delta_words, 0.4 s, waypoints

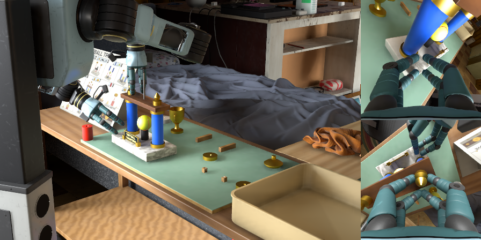R -145 460 1712, 0 100 0, -19 0 98, 18, tips 18 -16 130, 19 18 130, -19 6 129, -19 -3 129. L -216 581 1693, 80 50 -35, -8 -49 -87, 5, tips 19 11 131, 19 -10 131, -19 -11 131, -19 11 131. Base. Camera 654, 0 31 95, 100 0 0

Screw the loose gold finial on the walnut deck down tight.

R up 2 away 2 cw 1 open 1t500498500i500502500m500502500r500498500 L down 5 tipaway 0 open 1t500500500i500500500m500480504r500500500 B500500500
